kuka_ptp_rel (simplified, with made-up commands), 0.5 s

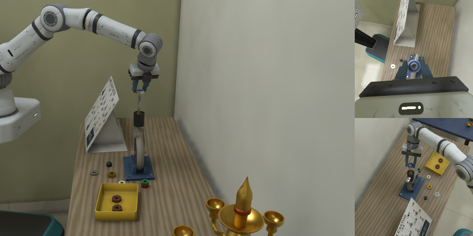R joints 9 45 61 23 93 48, 673 -3 359, -24 43 -87, 86 50 1, 34. Torso joints 513. Camera 893 -1371 767, -4 93 -36, 100 7 6

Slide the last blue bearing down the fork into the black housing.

PTP_REL {A1 -0.08, A2 0.40, A3 0.86, A4 0.00, A5 -1.17, A6 -0.42}
GRIP(0.0)
